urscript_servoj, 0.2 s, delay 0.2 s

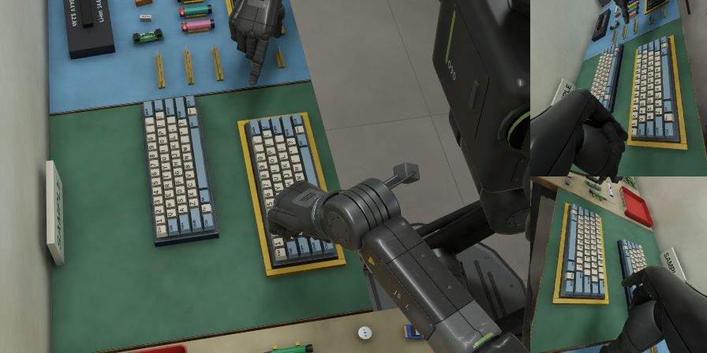R joints 87 77 -77 132 97 -59 -5, 349 -203 125, 0 0 -100, 50 87 0, 72, tips 15 -12 123, 15 106 124, 7 43 74, -9 40 66, -21 39 59. L joints 91 69 -81 134 90 -58 6, 349 158 125, 1 -1 -100, -50 87 -1, 0, tips 21 -44 80, 17 -47 124, 6 -44 74, -10 -40 66, -23 -39 60. Torso joints 266. Base. Camera 499 738 1115, -9 -57 -82, -99 17 -1
servoj([1.5193, 1.3387, -1.3423, 2.3062, 1.6844, -1.0326, -0.0944]) # right
rq_move(64) # right
set_thumb([0.015, -0.012, 0.123]) # right
set_index([0.015, 0.106, 0.124]) # right
set_middle([0.007, 0.043, 0.074]) # right
set_ring([-0.009, 0.040, 0.066]) # right
set_little([-0.021, 0.039, 0.059]) # right
servoj([1.5863, 1.2048, -1.4134, 2.3410, 1.5705, -1.0133, 0.1076]) # left
rq_move(255) # left
set_thumb([0.021, -0.044, 0.080]) # left
set_index([0.017, -0.047, 0.124]) # left
set_middle([0.006, -0.044, 0.074]) # left
set_ring([-0.010, -0.040, 0.066]) # left
set_little([-0.023, -0.039, 0.060]) # left
set_torso([0.266])
set_base([0.000, 0.000, 0.0000])

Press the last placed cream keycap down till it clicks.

servoj([1.5195, 1.3382, -1.3423, 2.3063, 1.6835, -1.0337, -0.0936]) # right
set_thumb([0.015, -0.013, 0.123]) # right
set_index([0.016, 0.105, 0.124]) # right
set_ring([-0.009, 0.041, 0.066]) # right
servoj([1.5532, 1.3767, -1.3823, 2.2906, 1.7261, -1.0224, -0.1551]) # left
set_thumb([0.021, -0.044, 0.081]) # left
set_index([0.017, -0.047, 0.125]) # left
set_ring([-0.009, -0.040, 0.066]) # left
set_little([-0.022, -0.039, 0.060]) # left
